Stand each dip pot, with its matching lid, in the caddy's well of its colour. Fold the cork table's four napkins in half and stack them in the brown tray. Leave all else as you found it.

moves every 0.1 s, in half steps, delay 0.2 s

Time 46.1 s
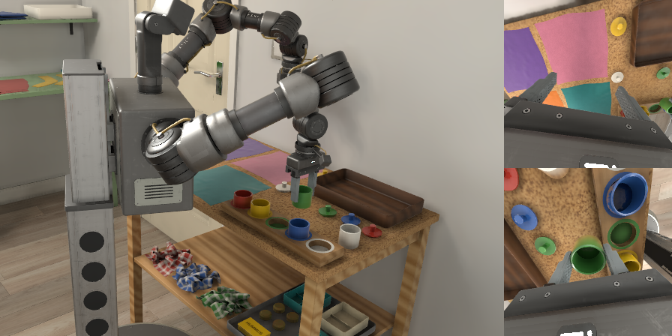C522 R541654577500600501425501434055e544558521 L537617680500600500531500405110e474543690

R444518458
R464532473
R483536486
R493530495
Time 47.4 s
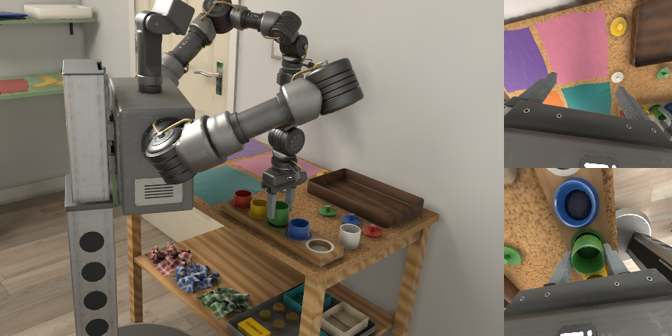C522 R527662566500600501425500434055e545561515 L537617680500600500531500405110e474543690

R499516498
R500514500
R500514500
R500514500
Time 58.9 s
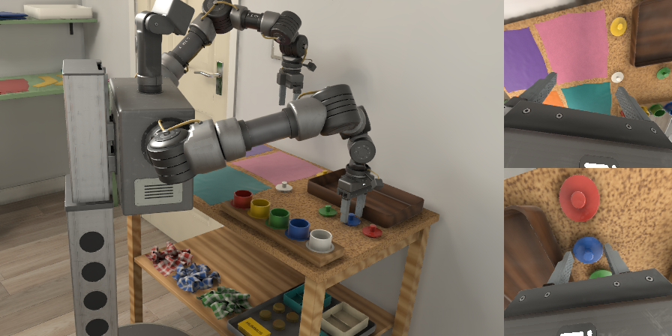C522 R581672586500600500425500434057e551579536 L537617680500600500531500405110e474543690

R500500500500500500497
hold
R500500500500500500497
hold
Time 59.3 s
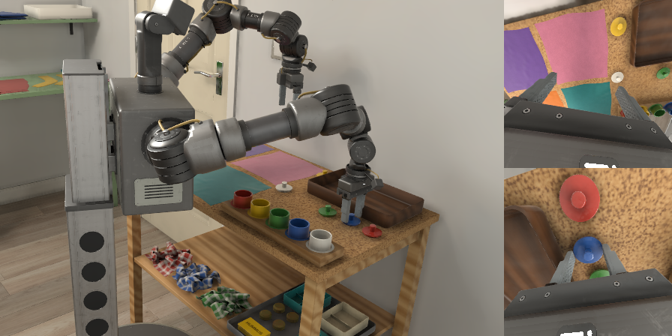C522 R582672586500600500425500434051e551579537 L537617680500600500531500405110e474543690

R500500500500500500497
hold
R500498500500500500497
hold
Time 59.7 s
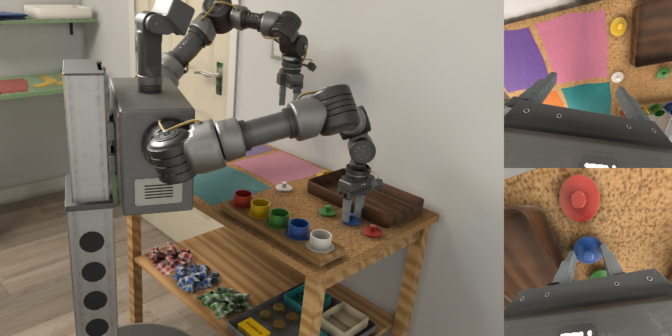C522 R582672586500600500425500434045e551579537 L537617680500600500531500405110e474543690

R500500500500500500497
R499500498
R499500498500500500497
hold
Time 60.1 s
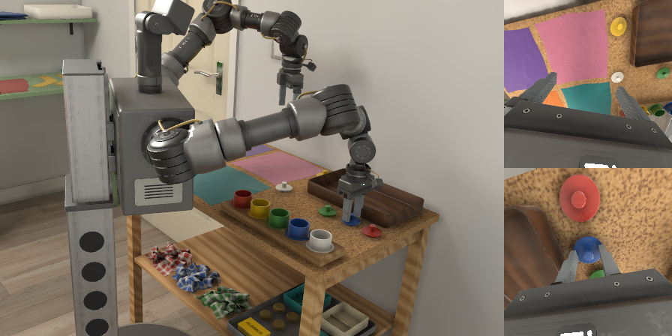C522 R582672586500600500425500434039e551579537 L537617680500600500531500405110e474543690

R500500500500500500497
hold
R500500500500500500497
hold
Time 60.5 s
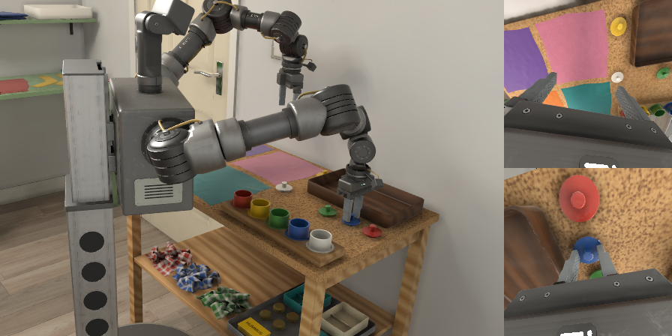C522 R582672585500600500425500434033e551579536 L537617680500600500531500405110e474543690

R500500500500500500497
hold
R498500501500500500497
hold
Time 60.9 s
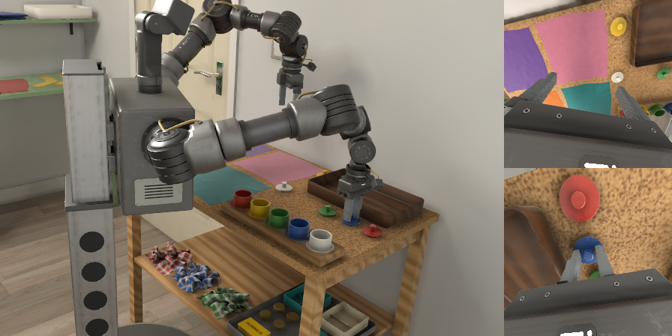C522 R582672586500600500425500434027e551579537 L537617680500600500531500405110e474543690

R500498500500500500497
hold
R500500500502500499497
hold
